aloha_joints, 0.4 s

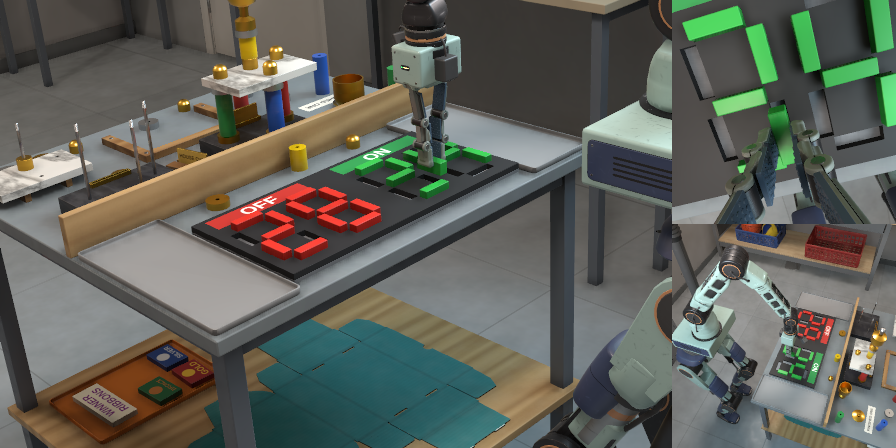R joints -6 32 8 120 -8 29 21, 436 94 68, 0 0 -100, -2 -100 0, 15. Torso joints 374. Base. Camera -705 1305 750, 68 -59 -43, -68 -72 -8
[-0.107, 0.555, 0.138, 2.086, -0.141, 0.510, 0.365, 0.11, 0.374, 0.000, 0.000, 0.000]

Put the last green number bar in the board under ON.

[-0.113, 0.568, 0.135, 2.083, -0.144, 0.500, 0.370, 0.06, 0.374, 0.000, 0.000, 0.000]
